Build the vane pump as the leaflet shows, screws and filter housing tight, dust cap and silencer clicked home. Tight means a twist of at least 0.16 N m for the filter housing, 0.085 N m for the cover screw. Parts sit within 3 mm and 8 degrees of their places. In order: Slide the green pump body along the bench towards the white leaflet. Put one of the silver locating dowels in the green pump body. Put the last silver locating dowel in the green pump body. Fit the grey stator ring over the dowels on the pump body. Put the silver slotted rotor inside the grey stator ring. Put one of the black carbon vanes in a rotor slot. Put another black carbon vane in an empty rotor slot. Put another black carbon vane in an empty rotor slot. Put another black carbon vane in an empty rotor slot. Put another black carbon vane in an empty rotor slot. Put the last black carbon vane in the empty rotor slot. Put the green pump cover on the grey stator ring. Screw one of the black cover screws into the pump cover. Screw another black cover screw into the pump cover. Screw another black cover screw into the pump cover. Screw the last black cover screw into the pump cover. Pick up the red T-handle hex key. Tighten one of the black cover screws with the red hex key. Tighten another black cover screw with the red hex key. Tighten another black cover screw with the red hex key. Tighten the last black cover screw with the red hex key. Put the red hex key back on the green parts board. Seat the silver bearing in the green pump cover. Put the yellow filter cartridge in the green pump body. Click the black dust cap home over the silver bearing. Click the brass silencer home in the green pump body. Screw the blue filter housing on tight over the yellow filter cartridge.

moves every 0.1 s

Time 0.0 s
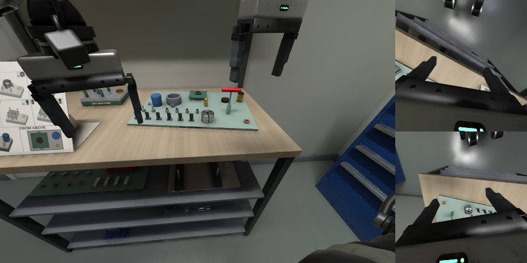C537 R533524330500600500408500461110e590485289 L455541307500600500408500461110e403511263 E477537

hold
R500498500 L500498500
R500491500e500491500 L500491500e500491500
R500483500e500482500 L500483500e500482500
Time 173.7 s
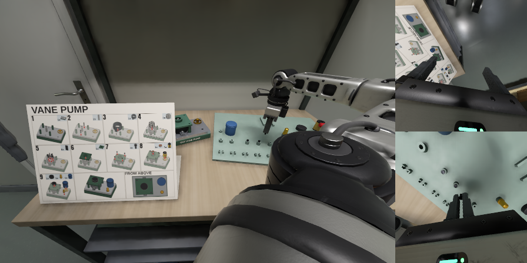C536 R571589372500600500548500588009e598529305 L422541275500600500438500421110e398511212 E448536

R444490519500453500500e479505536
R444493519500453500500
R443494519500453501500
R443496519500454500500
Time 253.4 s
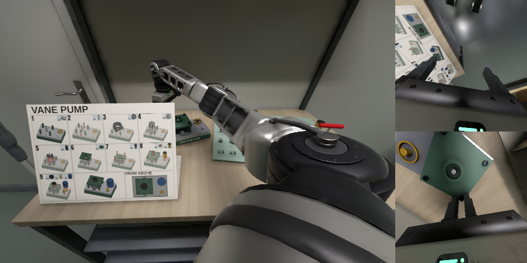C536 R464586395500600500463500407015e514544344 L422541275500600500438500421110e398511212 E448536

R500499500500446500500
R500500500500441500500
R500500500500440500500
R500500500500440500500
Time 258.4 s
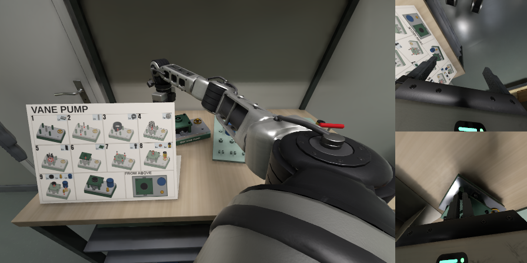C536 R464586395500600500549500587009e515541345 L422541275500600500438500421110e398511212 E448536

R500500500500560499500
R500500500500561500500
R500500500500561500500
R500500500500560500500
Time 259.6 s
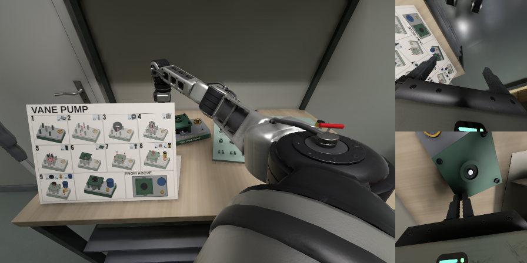C536 R464586395500600500499500400009e514545344 L422541275500600500438500421110e398511212 E448536

R500500500500547499500
R500500500500524500500
hold
hold
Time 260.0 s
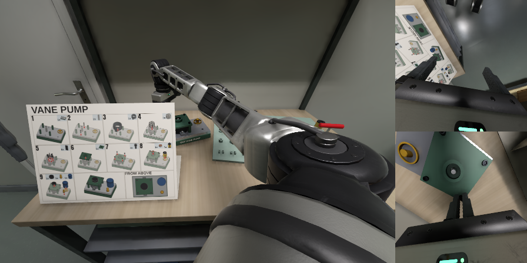C536 R464586395500600500457500410009e513545344 L422541275500600500438500421110e398511212 E448536

R500500500500500500500
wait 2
R500500500500500500515
R500500500500500500507
hold
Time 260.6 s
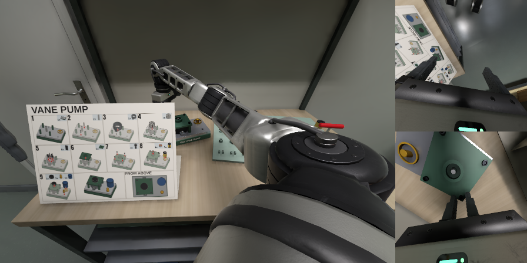C536 R464586395500600500457500410016e513545344 L422541275500600500438500421110e398511212 E448536

hold
R500500500500487500500
R500500500500463500500
R500500500500446500500
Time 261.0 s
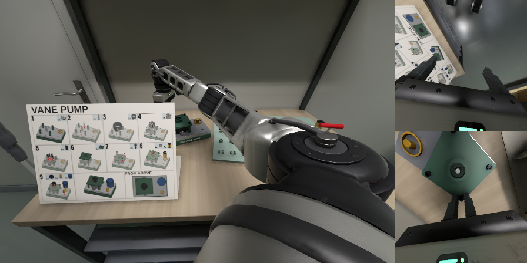C536 R464586395500600500480500402016e513545344 L422541275500600500438500421110e398511212 E448536

R500500500500441500500
R500500500500440500500
R500500500500440500500
R500500500500440501500
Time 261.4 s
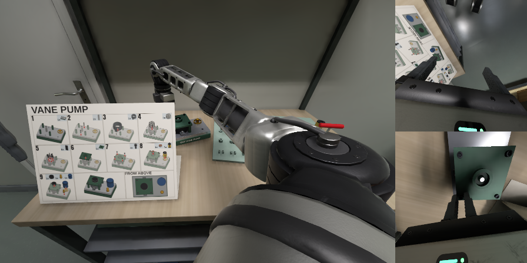C536 R464586395501600500562500422016e514543344 L422541275500600500438500421110e398511212 E448536

R500500500500440501500
R500500500500440500500
R500500500500440500500
R500500500500440500500
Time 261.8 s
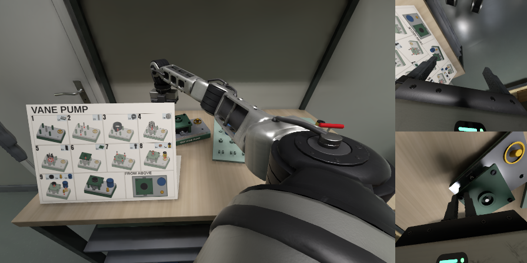C536 R464586395500600500600500498016e515542344 L422541275500600500438500421110e398511212 E448536

R500500500500440500500
R500500500500440500500
R500500500500440500500
R500500500500440500500
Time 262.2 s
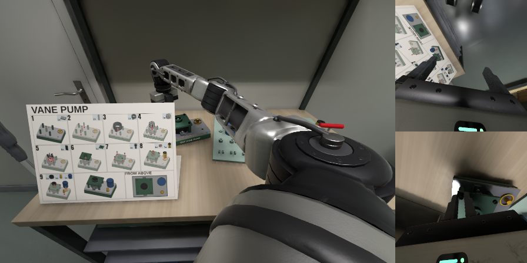C536 R464586395500600500566500576016e515541345 L422541275500600500438500421110e398511212 E448536

R500500500500440500500
R500500500500440500500
R500499500500440500500
R500500500499440500500
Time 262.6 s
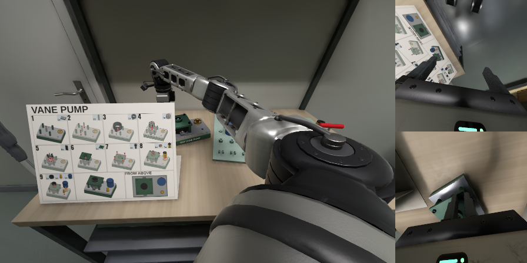C536 R464586395500600500484500599016e516540345 L422541275500600500438500421110e398511212 E448536

R500500500499440500500
R500500500500440500500
R500500500500440501500
R500500500500440500500
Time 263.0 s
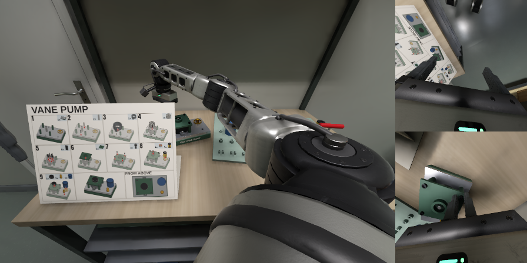C536 R464586395500600500414500550016e516539345 L422541275500600500438500421110e398511212 E448536

R500500500500440500500
R500500500500440500500
R500500500500440500500
R500500500500453500500
